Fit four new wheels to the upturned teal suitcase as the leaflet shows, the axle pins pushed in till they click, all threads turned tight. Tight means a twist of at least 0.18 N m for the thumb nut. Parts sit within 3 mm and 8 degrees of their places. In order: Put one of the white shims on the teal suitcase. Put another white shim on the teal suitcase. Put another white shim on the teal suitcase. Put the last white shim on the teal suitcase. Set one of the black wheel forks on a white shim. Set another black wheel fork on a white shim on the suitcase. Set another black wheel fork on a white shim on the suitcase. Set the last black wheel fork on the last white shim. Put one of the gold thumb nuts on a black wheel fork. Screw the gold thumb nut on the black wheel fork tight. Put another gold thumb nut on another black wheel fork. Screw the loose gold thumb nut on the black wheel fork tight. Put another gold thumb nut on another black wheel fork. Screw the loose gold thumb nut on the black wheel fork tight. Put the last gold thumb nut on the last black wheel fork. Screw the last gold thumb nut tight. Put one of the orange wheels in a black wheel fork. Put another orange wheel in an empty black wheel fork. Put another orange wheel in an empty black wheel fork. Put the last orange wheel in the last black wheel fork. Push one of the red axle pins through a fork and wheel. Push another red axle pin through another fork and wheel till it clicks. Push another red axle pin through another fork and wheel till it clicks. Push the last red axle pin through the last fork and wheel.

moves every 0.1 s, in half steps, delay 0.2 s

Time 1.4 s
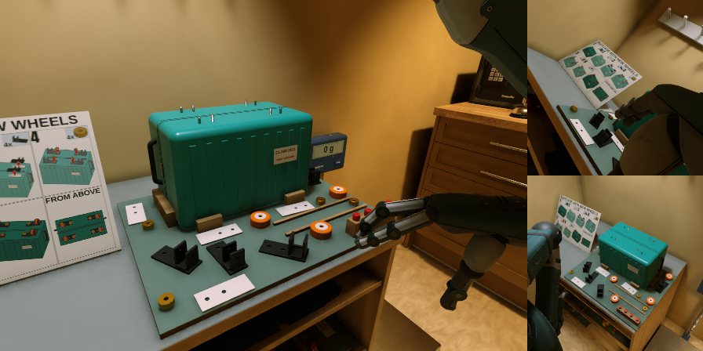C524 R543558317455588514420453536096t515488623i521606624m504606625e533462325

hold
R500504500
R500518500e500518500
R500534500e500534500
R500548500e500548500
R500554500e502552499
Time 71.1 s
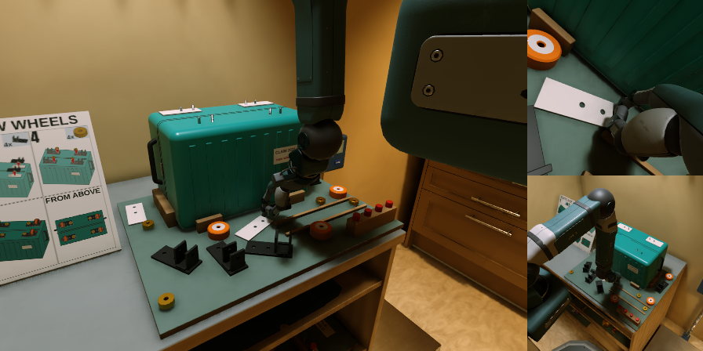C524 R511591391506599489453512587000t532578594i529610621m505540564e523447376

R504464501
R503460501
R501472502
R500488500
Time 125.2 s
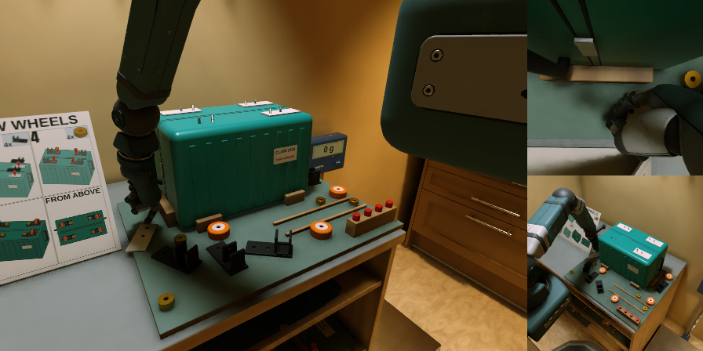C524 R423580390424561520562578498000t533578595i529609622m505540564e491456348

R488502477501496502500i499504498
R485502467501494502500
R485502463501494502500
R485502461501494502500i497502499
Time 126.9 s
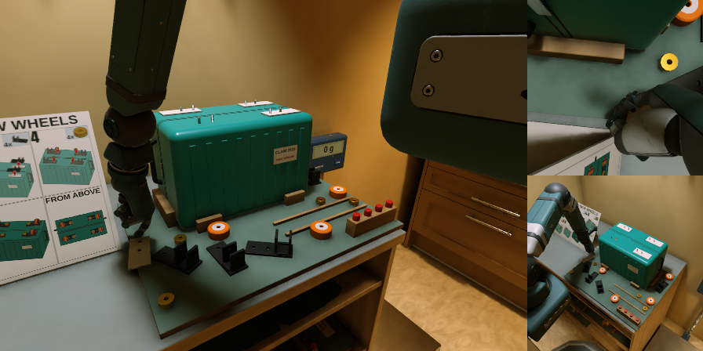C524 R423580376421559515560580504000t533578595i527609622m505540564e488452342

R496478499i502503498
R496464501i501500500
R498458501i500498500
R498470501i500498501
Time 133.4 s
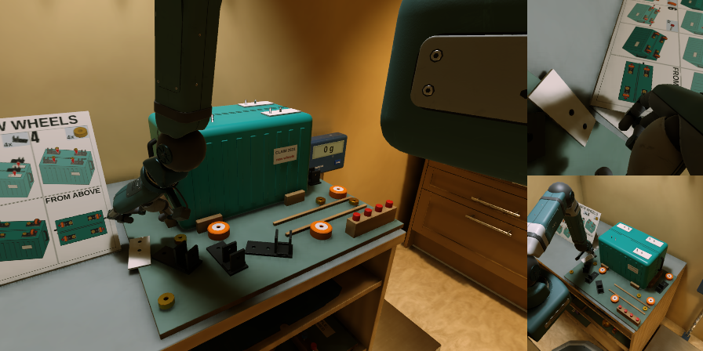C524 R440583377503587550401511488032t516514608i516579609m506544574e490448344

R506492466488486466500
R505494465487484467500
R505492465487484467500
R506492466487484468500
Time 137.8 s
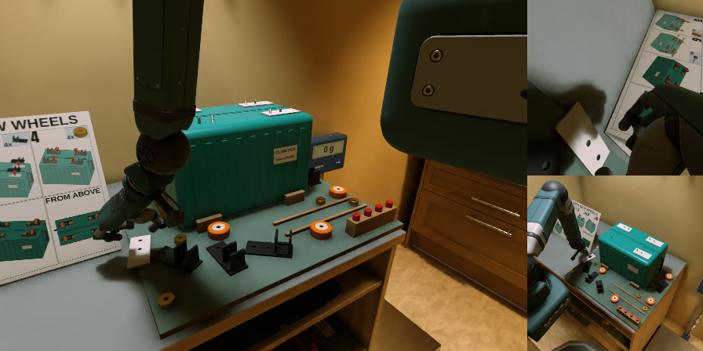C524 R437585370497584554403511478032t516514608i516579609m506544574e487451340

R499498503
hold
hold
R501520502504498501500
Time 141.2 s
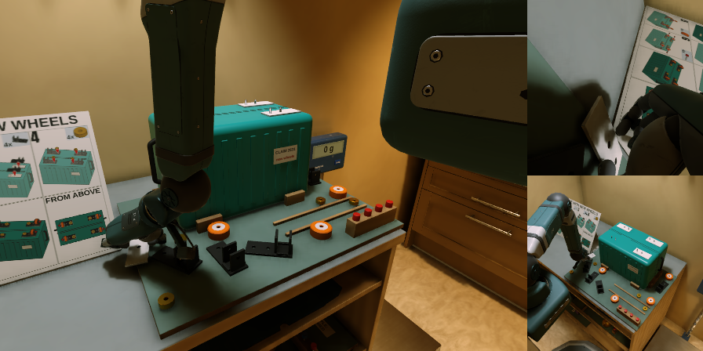C524 R436592371487579559402500479021t516521607i517570607m506544568e487461341

hold
hold
hold
R500492500
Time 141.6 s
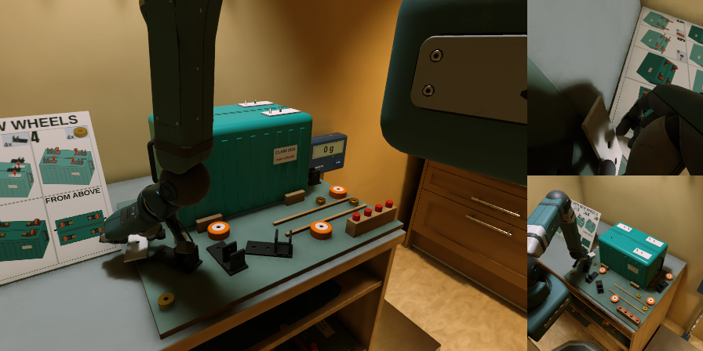C524 R436590371487579559402500479021t516521607i517570607m506544568e487459341

R500484500
R500480500
R500476500
R501466502
R503454501
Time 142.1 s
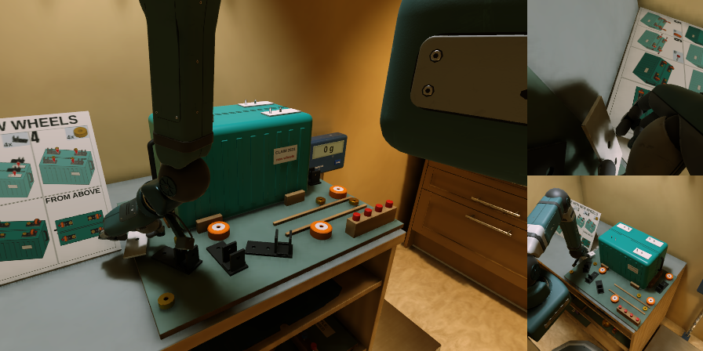C524 R436587371487579559402500479021t516521607i517570607m506544568e487456341

R503436501
R505422503
R508408506500502500500
R514398510
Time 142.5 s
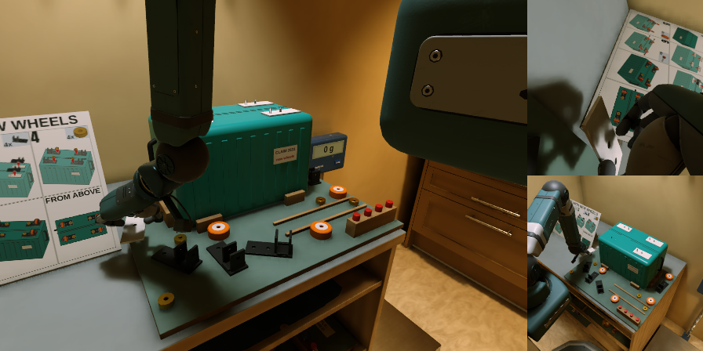C524 R437575371487579559402500479021t516521607i517570607m506544568e489443340

R517394513500504500500
R521396518500506500500
R524398526499508498500
R529402535499510498500
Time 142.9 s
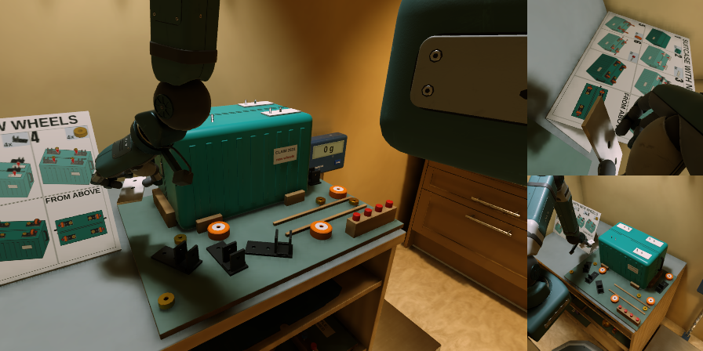C524 R440554373488579560402500481021t516521607i517570607m506544568e497423338

R539412548499514498500t499502499i500496499m500500499
R547426558498516501500
R554444572498520501500t500502499
R561462581497522499500t501502500i500498500
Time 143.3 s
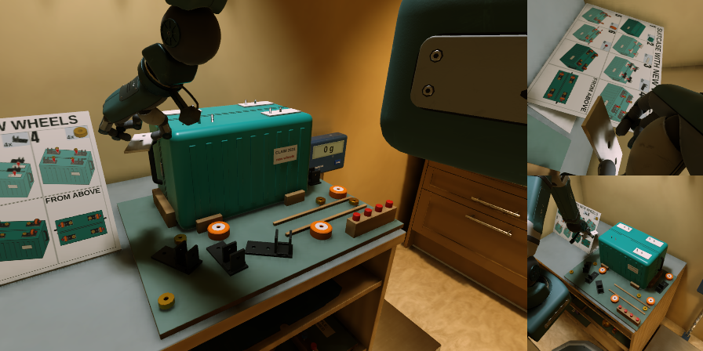C524 R447535381493580560401500489019t516522606i517568607m506544568e509408338

R563476586497524499500t501504500i500497501m500500507
R564484588498524501500t501505500i500496501
R559492579500520500500t501505500i500496501
R536496549500512500500t501504500i501495500
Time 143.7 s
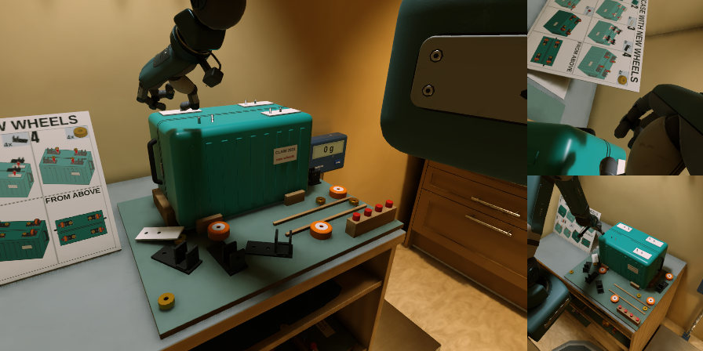C524 R459527397503581558400500505014t517525606i518565607m506543571e518404343

Rt501503500i501495500
Rt500503500i500495500
Rt500503500i500495500
R500500500t500504500i501495500
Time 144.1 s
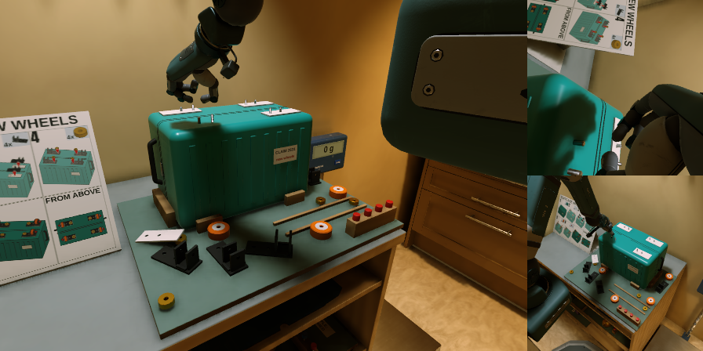C524 R465526406507581558401500512006t518530606i519559608m506544574e520404345

Rt500504500i501495500
Rt500504500i500495500
Rt500504500i500497500
R500496500
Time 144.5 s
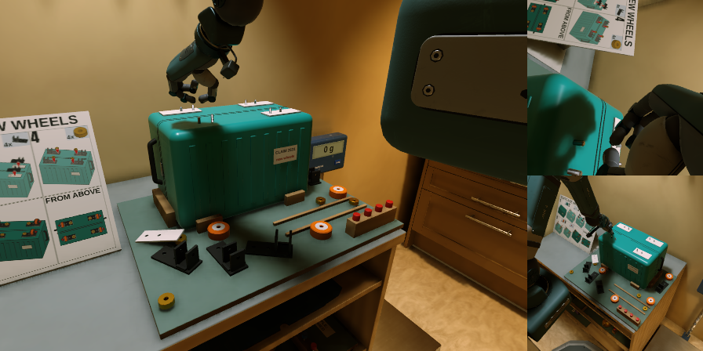C524 R465526406507581558401500512000t518534606i519553608m506544574e520404345

R500486500t500503500
R500482500t500504500
Rt500504500
Rt500505500
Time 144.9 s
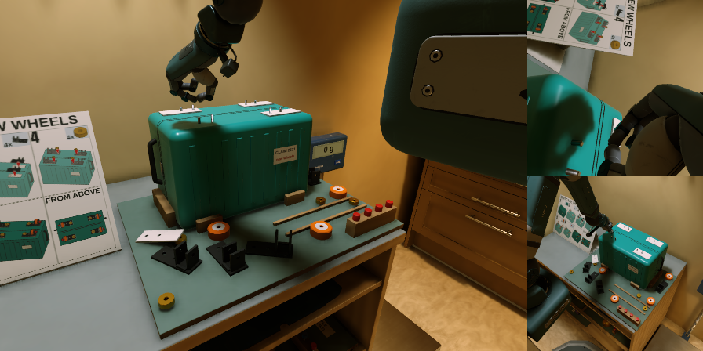C524 R465525406507581558401500512000t518538607i519551608m506544574e521403344

Rt500501498i500497498m500500499
Rt501501498i501497498m500500497
Rt500500499i500498500m500500498
Rt501494508i498508510m500500498
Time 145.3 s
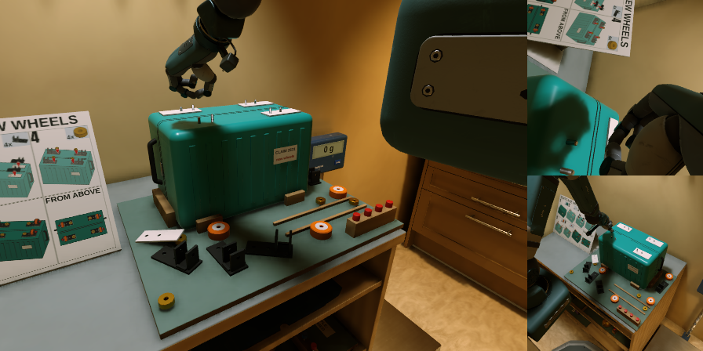C524 R464524406507581558401500512000t517540607i519552608m506544574e521402344

Rt501478517i496529518m500500501
Rt497458517i496544515
Rt498457509i497541505m500500502
Rt499470501i500524499
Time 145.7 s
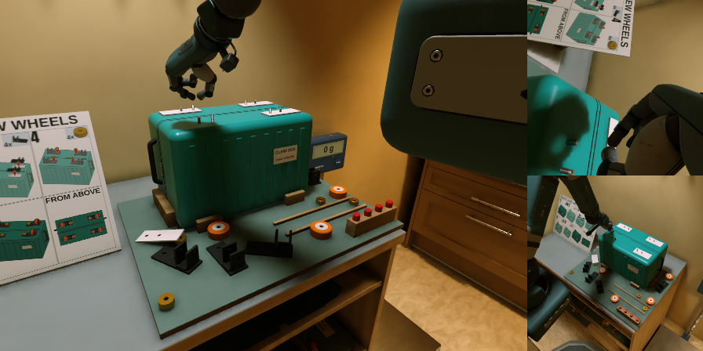C524 R465524406507581558401500512015t518527619i516569623m506544572e521402344

Rt499486498i501511498
Rt499494499i501506499
hold
hold
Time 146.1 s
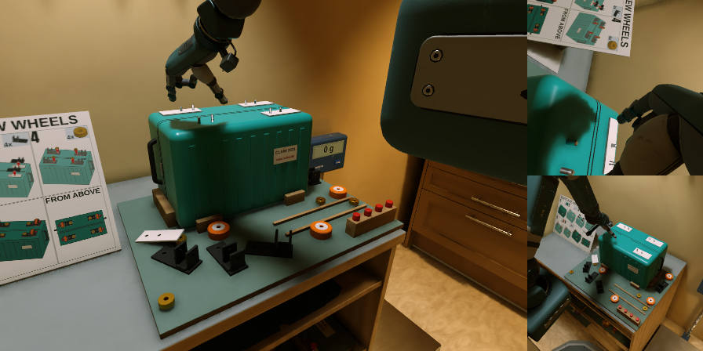C524 R465524406507581558401500512071t516488623i515604624m506544574e521402344

R487518467491498499500
R471536434482498498500
R464546417478498497500
R460550420480498496500
R459560429480498496500
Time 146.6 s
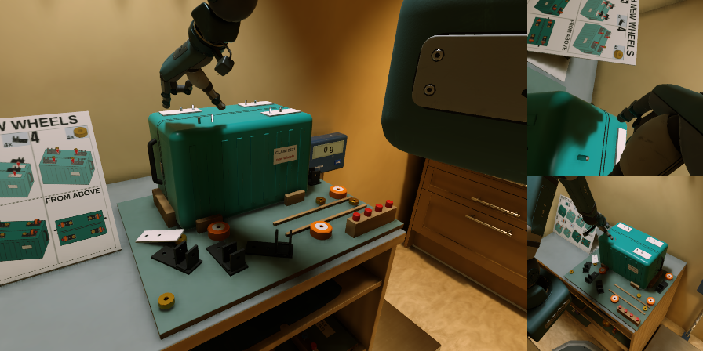C524 R461529397507586551401502511071t515488623i515604624m506544574e517404342

R457568441482500496500
R457578453482502496500
R459586467484504495500
R466594480486506496500
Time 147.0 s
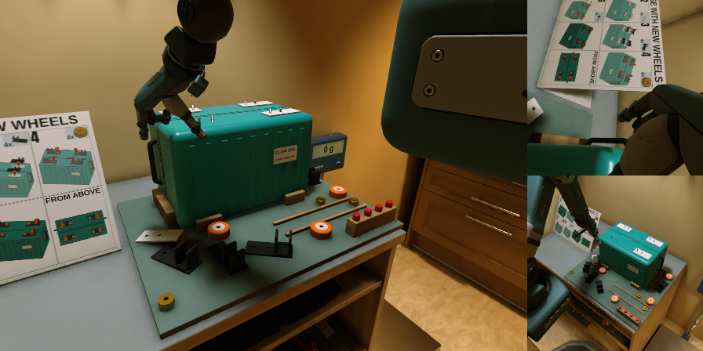C524 R453542383510592539401506509071t515488623i515604624m506544574e507413342

R473598488486508496500
R479598494489508498500
R482594498490506497500
R489584498495504497500
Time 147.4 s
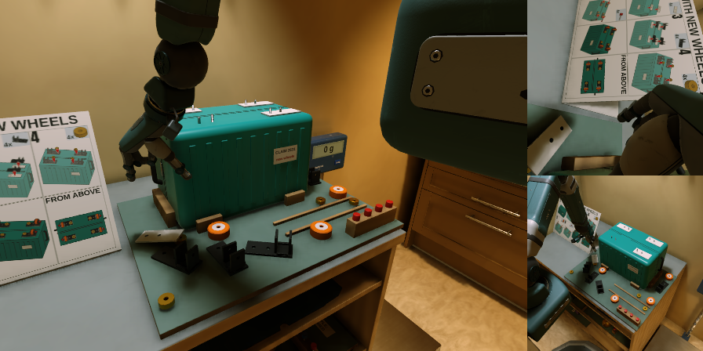C524 R447562379515595528402511513071t515488623i515604624m506544574e497430345

R493568498498502501500
R497540499
hold
R500500500500500500500
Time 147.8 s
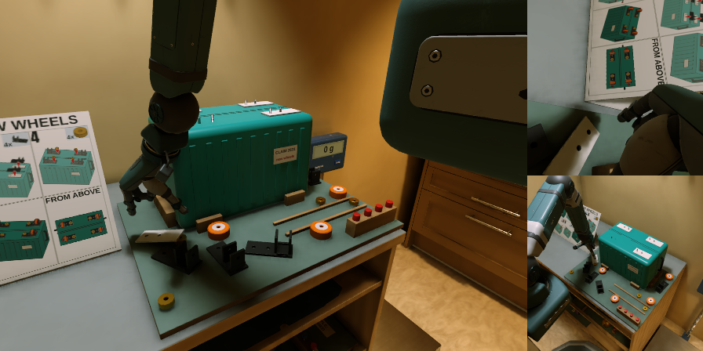C524 R445579378517596524402513516071t515488623i515604624m506544574e493443347

hold
hold
hold
hold
hold
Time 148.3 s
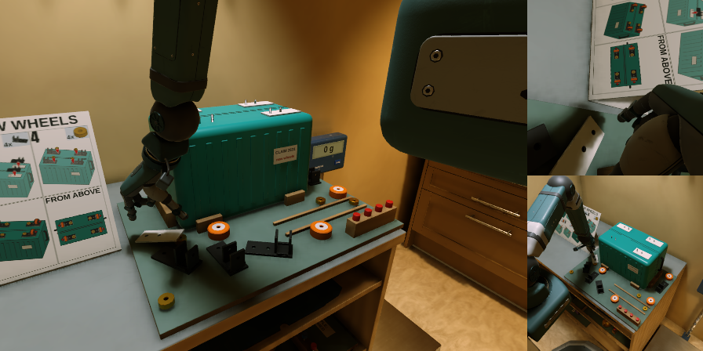C524 R445579378517596524402513516071t515488623i515604624m506544574e493443347

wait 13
R500520500
R500540500
R500542500
R500532500
R499526498
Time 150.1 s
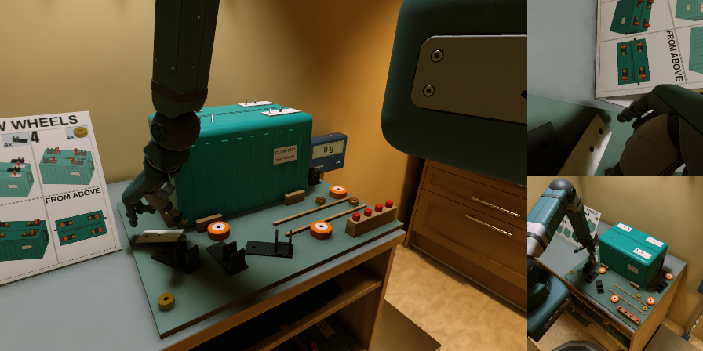C524 R445586379517596524402513516071t515488623i515604624m506544574e492449348

R499520498
R500512500
hold
R500500500
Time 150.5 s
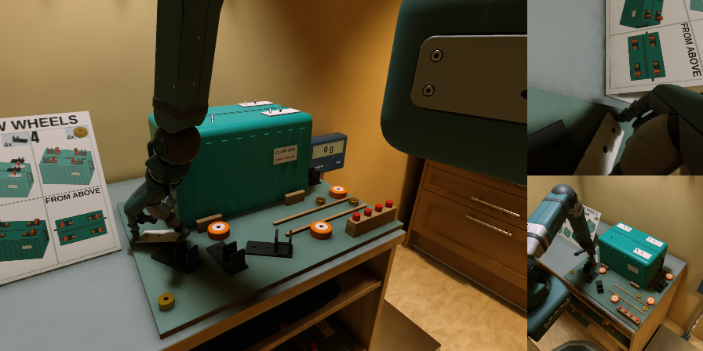C524 R445590378517596524402513516071t515488623i515604624m506544574e491453348

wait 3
Ri500503499
Rt500509501i500494501
Ri500494501
Rt500508501
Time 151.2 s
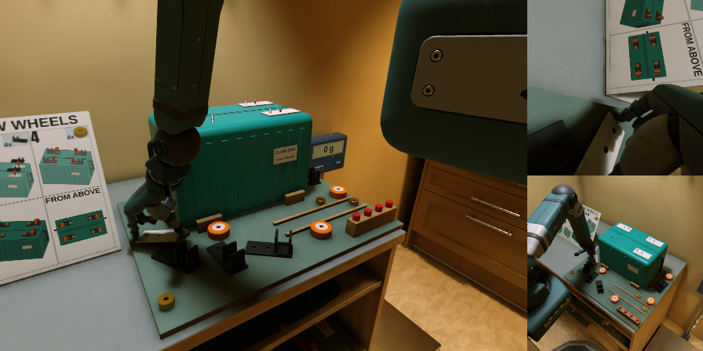C524 R445590378517596524402513516069t515489623i515604624m506544574e491453348

Rt500502501
Rt500506502i500493502m500500499
Rt500508502i500490503m500500497
Ri500491502
